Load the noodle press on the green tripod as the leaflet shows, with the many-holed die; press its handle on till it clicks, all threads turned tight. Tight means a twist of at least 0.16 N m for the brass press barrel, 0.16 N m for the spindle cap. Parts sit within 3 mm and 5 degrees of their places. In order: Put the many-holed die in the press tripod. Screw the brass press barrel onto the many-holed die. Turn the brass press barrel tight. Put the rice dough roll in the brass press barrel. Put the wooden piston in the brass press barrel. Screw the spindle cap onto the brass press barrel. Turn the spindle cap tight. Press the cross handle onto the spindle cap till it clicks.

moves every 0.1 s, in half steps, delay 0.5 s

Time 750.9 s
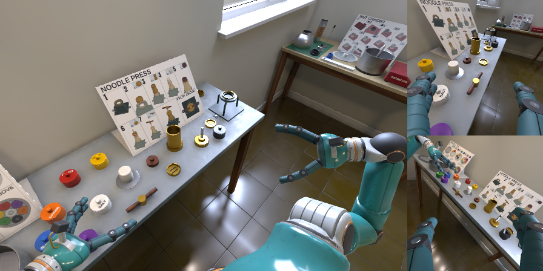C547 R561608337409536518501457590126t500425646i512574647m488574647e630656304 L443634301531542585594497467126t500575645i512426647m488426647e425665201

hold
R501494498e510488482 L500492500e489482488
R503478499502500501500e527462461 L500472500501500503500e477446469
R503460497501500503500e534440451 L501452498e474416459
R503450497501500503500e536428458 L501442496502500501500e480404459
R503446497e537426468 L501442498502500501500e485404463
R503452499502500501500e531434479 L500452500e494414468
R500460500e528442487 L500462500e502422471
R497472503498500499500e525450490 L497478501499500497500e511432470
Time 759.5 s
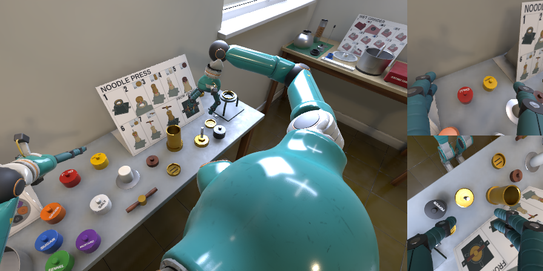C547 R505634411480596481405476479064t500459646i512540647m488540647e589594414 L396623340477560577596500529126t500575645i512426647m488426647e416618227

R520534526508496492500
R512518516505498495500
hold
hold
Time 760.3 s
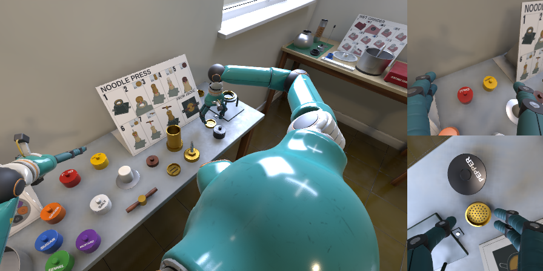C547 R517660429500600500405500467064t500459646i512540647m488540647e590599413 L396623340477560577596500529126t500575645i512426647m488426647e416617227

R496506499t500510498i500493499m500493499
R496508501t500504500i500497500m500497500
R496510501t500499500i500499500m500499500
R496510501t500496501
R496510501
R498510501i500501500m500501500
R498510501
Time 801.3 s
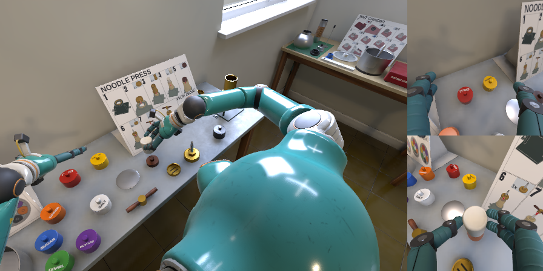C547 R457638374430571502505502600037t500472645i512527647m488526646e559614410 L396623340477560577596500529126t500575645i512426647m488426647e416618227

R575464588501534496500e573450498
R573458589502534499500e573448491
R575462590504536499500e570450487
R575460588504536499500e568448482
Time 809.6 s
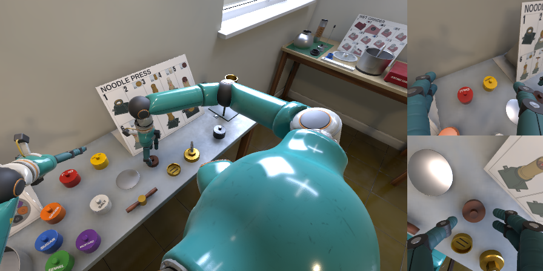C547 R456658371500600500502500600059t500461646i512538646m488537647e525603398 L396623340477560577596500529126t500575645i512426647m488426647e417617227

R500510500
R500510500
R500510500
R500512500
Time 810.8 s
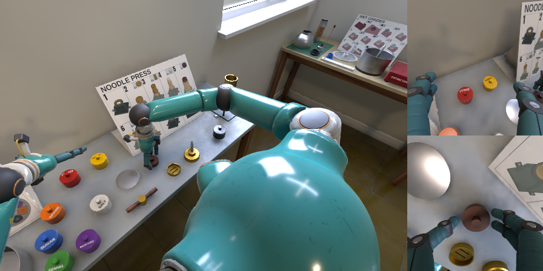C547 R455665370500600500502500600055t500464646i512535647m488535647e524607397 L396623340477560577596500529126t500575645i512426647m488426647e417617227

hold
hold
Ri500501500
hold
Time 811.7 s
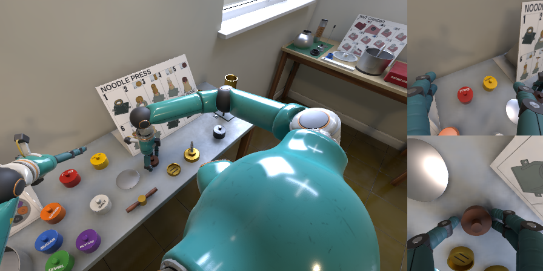C547 R455667370500600500502500600055t500463646i512535647m488535647e525609397 L396623340477560577596500529126t500575645i512426647m488426647e417617227

Rt500518495i500487497m500486497
Rt500520495i500485497m500485497
Rt500519495i500485497m500485497
Ri500484496m500484496
R502496501
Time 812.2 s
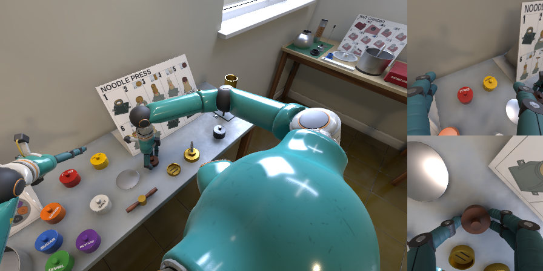C547 R455666370500600500503500600044t500469646i512530647m488530647e525608397 L396623340477560577596500529126t500575645i512426647m488426647e417617227

R505478505
R511458513
R529442531500510500500
R548438551500522500500
R563440570500526500500
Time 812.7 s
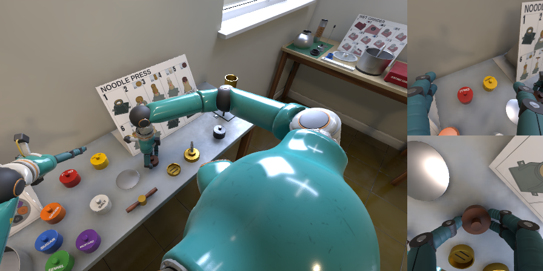C547 R455666370500600500502500600041t500471645i512529646m488529646e525608397 L396623340477560577596500529126t500575645i512426647m488426647e417617227

R573446579500526500500
R579450582500528500500e588468543
R578452584499528498500e587464537
R576452584499528498500
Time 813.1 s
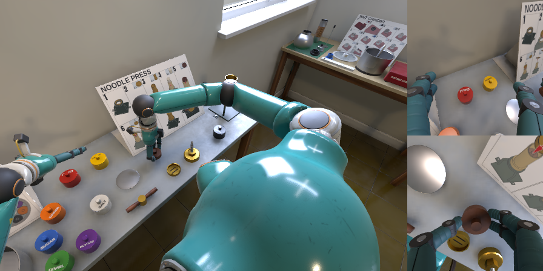C547 R460656374500600500507500600041t500471645i512529646m488529646e528604400 L396623340477560577596500529126t500575645i512426647m488426647e417617227

R577452582501528498500
R579452582500528500500
R578452584500530500500
R578452584501530498500
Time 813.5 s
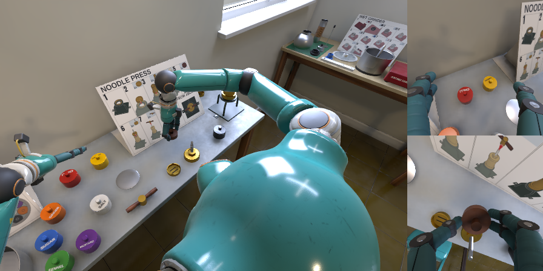C547 R476644391499600501528500596041t500471645i512529646m488529646e545598410 L396623340477560577596500529126t500575645i512426647m488426647e417617227

R576452584501528498500
R576452584500528500500
R578452584500528500500
R578452584501528498500
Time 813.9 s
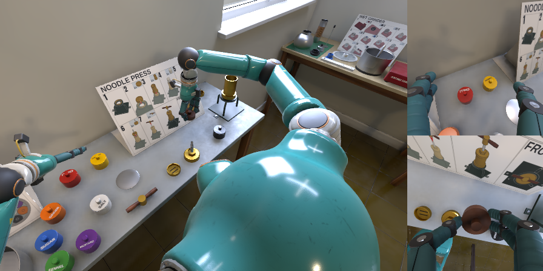C547 R493634409499600500547500588041t500471645i512529646m488529646e564591415 L396623340477560577596500529126t500575645i512426647m488426647e417617227

R578450584501528498500
R577452582500528500500e538468490
R573454579500528500500e527470491
R565462570501524498500e514478494
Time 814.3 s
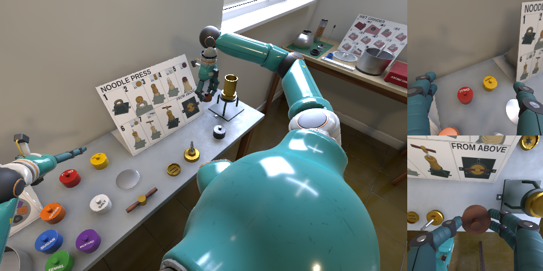C547 R510623427499600500565500576041t500471645i512529646m488529646e580584415 L396623340477560577596500529126t500575645i512426647m488426647e417617227

R555474561501520498500
R538498542502514499500
R523516523502508499500
R509514511
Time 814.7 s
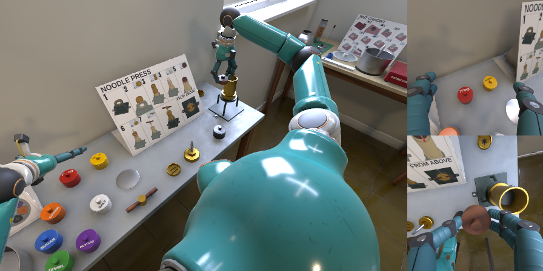C547 R527613445499600500580501560041t500471645i512529646m488529646e590578413 L396623340477560577596500529126t500575645i512426647m488426647e417617227

hold
R500500500
hold
R500502500
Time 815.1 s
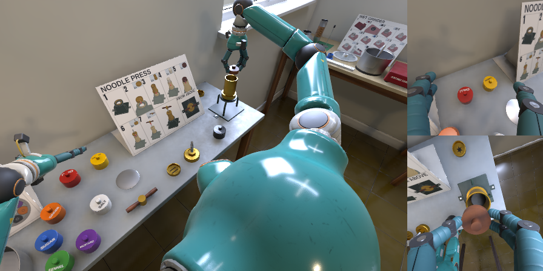C547 R538610456500600500587500549041t500471645i512529646m488529646e592575412 L396623340477560577596500529126t500575645i512426647m488426647e417617227

R495516505
R491530510
R493530510
R496522507
R497516503
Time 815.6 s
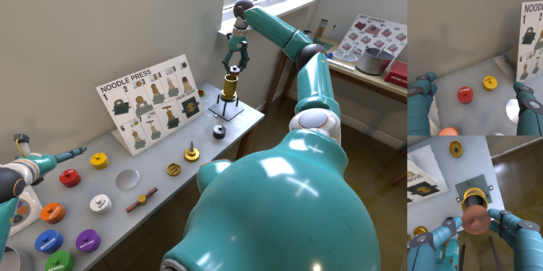C547 R538611457500600500587500549041t500471645i512529646m488529646e593575412 L396623340477560577596500529126t500575645i512426647m488426647e417617227

R498514501500496500500
R500508500500490500500
R500504500500484500500
R500502500500480500500
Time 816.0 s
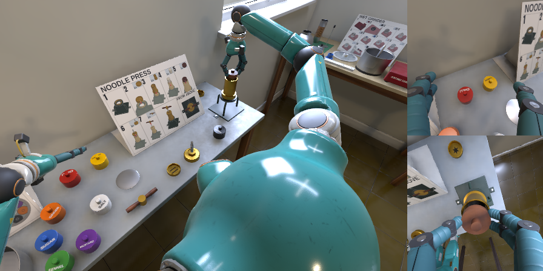C547 R537616459500600500587500549041t500471645i512529646m488529646e592577413 L396623340477560577596500529126t500575645i512426647m488426647e417617227

R500502500500480500500
R501502498500484500500
R501502498500490500500
hold
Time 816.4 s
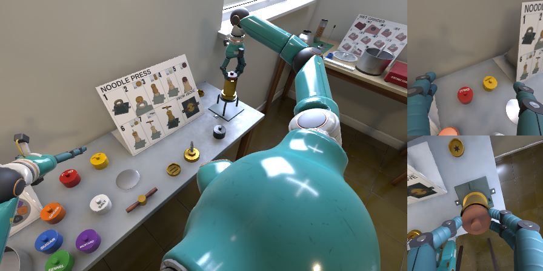C547 R537619459500600500585500553041t500471645i512529646m488529646e592579413 L396623340477560577596500529126t500575645i512426647m488426647e417617227

R500500500500498500500
hold
hold
Rt500484500i500512500m500512500
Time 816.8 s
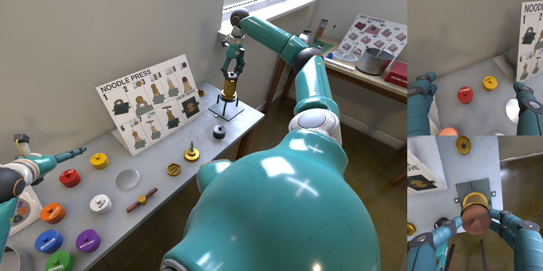C547 R537619459500600500577500564041t500471645i512529646m488529646e592579413 L396623340477560577596500529126t500575645i512426647m488426647e417617227

Rt500482501i500513501m500513501
Rt500480501i500514501m500514501
Rt500488500i500513500m500513500
Rt500499499i500505499m500505499
Rt500504499i500501499m500500499
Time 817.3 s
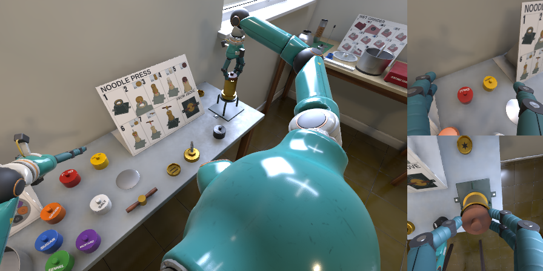C547 R537619459500600500576500565041t500471645i512529646m488529646e592579413 L396623340477560577596500529126t500575645i512426647m488426647e417617227

Ri500498500
Ri500498500m500498500
hold
hold
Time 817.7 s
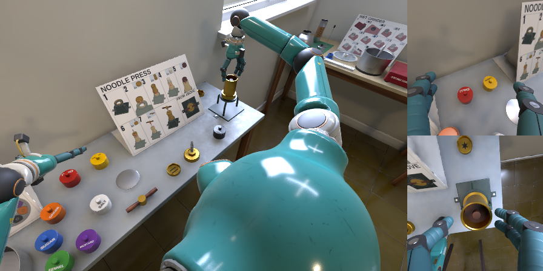C547 R537619459500600500576500565074t500452646i512543647m488543647e592579413 L396623340477560577596500529126t500575645i512426647m488426647e417617227

R500476500t500496500i500504500m500504500
R499452498
R492434485500492500500
R483434470500480500500e493462496
R478460461500456500500e501470496
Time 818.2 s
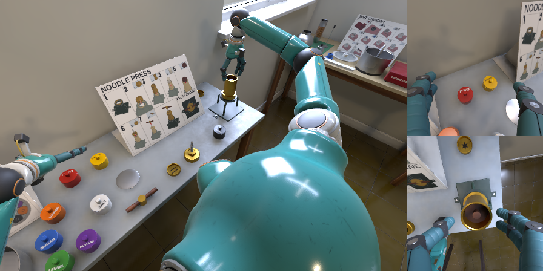C547 R537619459500600500576500565070t500456645i512543647m488543646e592579413 L396623340477560577596500529126t500575645i512426647m488426647e417617227

R478492454498434499500e505488497
R473524447496424499500
R469532441499422502500
R466548436498422499500
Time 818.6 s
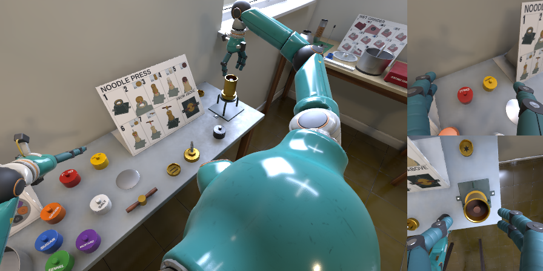C547 R536610458500600500575500567077t500453645i512547647m488546646e591576413 L396623340477560577596500529126t500575645i512426647m488426647e417617227

R466548434498422499500
R465548434498422499500
R465548434498422501500
R466548434498422501500
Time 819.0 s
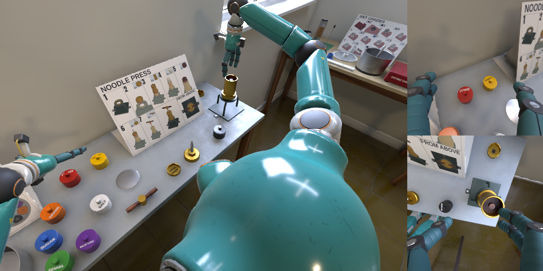C547 R531607448500600500540500592078t500452645i512547647m488547646e592572412 L396623340476560577596500529126t500575645i512426647m488426647e417617227

R466548434498422499500
R465548434500422500500
R465550434500422500500e477522506
R468552437498422499500
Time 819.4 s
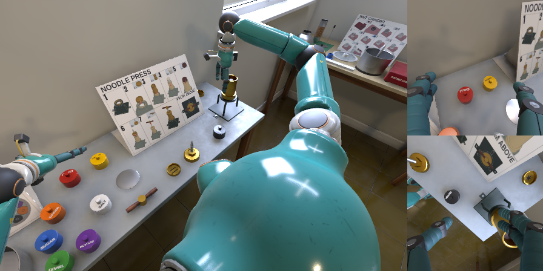C547 R523617434500600500481500598078t500452645i512547647m488547646e592577412 L396623340477560577596500529126t500575645i512426647m488426647e417617227

R469552439498422499500
R471558446498424501500
R478564454499432502500
R483572466500458500500
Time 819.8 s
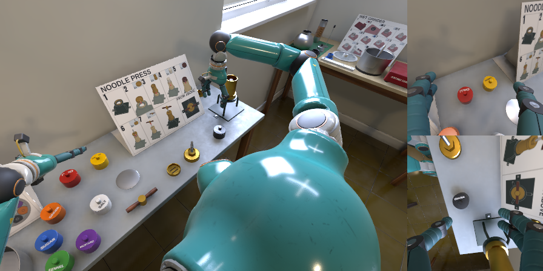C547 R516628420500600500430500571078t500452645i512547647m488547646e589582414 L396623340477560577596500529126t500575645i512426647m488426647e417617227

R488576476500484500500
R494564486
R498546493
R499524498
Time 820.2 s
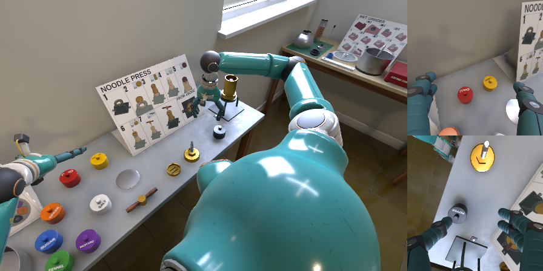C547 R509640407500600500402500521078t500452645i512547647m488547646e583589415 L396623340477560577596500529126t500575645i512426647m488426647e417617227

hold
R500500500
hold
R501500498
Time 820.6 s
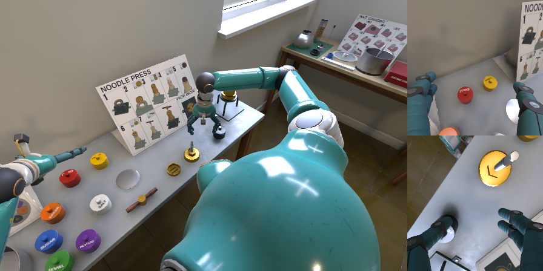C547 R506655401500600500400500501078t500452645i512547647m488547646e579597415 L396623340477560577596500529126t500575645i512426647m488426647e417617227

R492500485
R484500468
R475500449
R469500439
R468500437
R472500444
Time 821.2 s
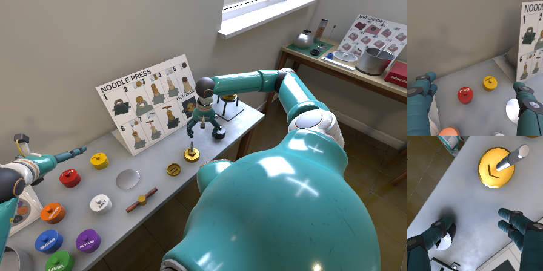C547 R506658401500600500400500502078t500452645i512547647m488547646e579599414 L396623340477560577596500529126t500575645i512426647m488426647e417617227

R479500457e461504497
R484500468
R492500483
hold
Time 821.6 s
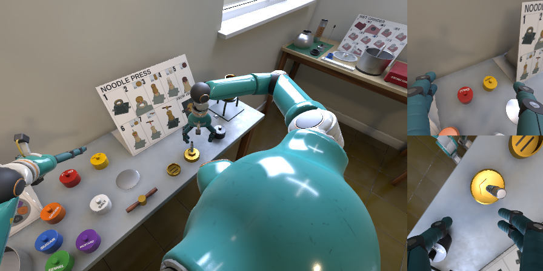C547 R501658391500600500400500502078t500452645i512547647m488547646e572602414 L396623340476560577596500529126t500575645i512426647m488426647e417617227

hold
hold
Rt500501500m500499500
R498504499t500506500i500496500m500495500
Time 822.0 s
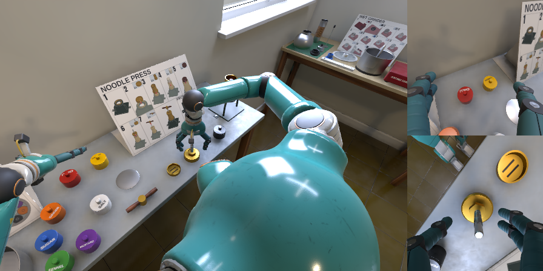C547 R496658381500600500400500502078t500452645i512547647m488547646e563604413 L396623340477560577596500529126t500575645i512426647m488426647e416618227

R499510498t500502500i500497500m500498500
R499512498t500508500i500494500m500494500
R499512498t500499500i500499500m500500501
R499510498m500501500
R500510500i500502500m500502500
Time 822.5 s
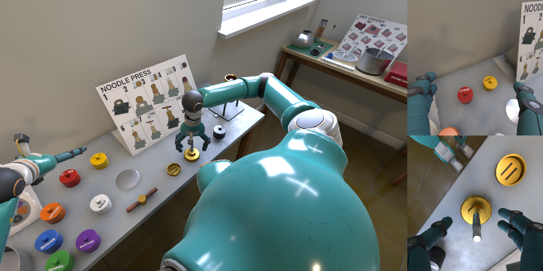C547 R495658381500600500400500502077t500453645i512547647m488547646e562604413 L396623340477560577596500529126t500575645i512426647m488426647e416617227

R500512500
R500512500
R500510500
R500510500
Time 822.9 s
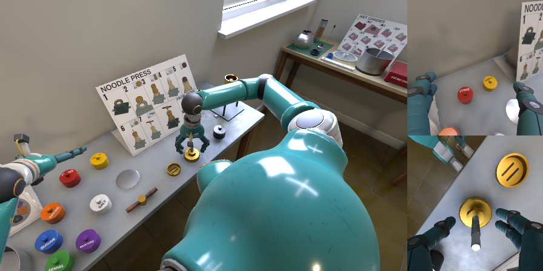C547 R495661380500600500400500502069t500457645i512543647m488543647e562605413 L396623340477560577596500529126t500575645i512426647m488426647e416617227

R500512500
R500512500
R500512500
R500512500
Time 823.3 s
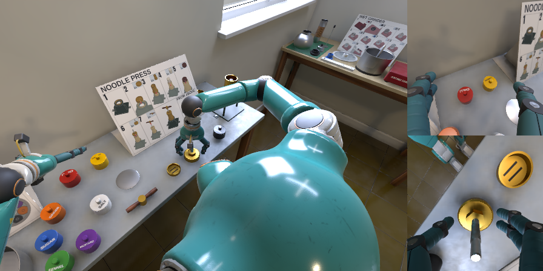C547 R495663380500600500400500502073t500455645i512544647m488544647e562606413 L396623340477560577596500529126t500575645i512426647m488426647e416617227

hold
hold
hold
R500500500500502500500t500505500i500492500m500492500
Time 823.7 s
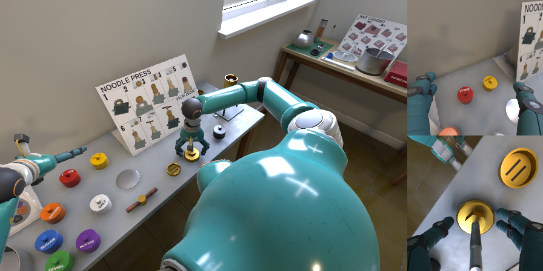C547 R495665380500600500400500502073t500455645i512544647m488544647e562608412 L396623340477560577596500529126t500575645i512426647m488426647e416617227

R500500500500504500500i500489500m500489500
R500500500500502500500t500505500i500495500m500495500
R500500500500498500500t500501500i500501500m500501500
Rt500514499i500491499m500491499
Rt500528494i500480496m500480496
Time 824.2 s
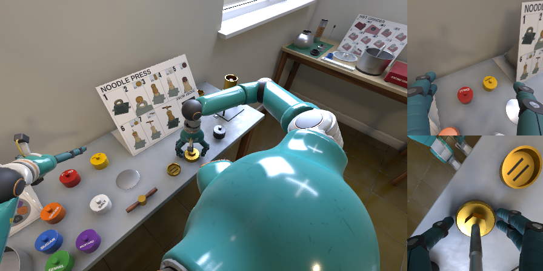C547 R495667380500600500400500502073t500455645i512544647m488544647e562608412 L396623340477560577596500529126t500575645i512426647m488426647e416617227

Rt500537489i500471493m500471493
hold
R500496500t500537488i500470493m500470493
R500478500i500470492
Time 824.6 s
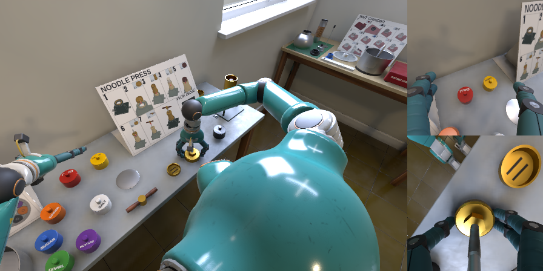C547 R495667380500600500400500503064t500458645i512539647m488539647e562609412 L396623340477560577596500529126t500575645i512426647m488426647e416617227

R499454502
R504426507
R510408517500496500500
R517406536500478500500
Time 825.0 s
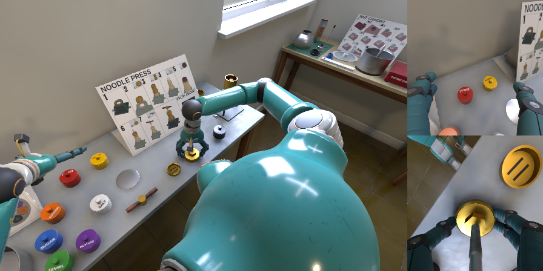C547 R495667380500600500400500502059t500461645i512538646m488537646e562609412 L396623340477560577596500529126t500575645i512426647m488426647e416617227

R525416553500458500500
R534430572501440498500
R541442584501430498500
R546450594501428498500
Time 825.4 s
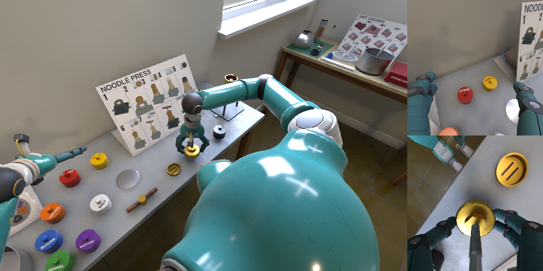C547 R495658381500600500400500502059t500461645i512538646m488537646e563604413 L396623340477560577596500529126t500575645i512426647m488426647e416617227

R547452598501426498500
R547452598501426498500
R547452598500426500500
R549452599501424498500
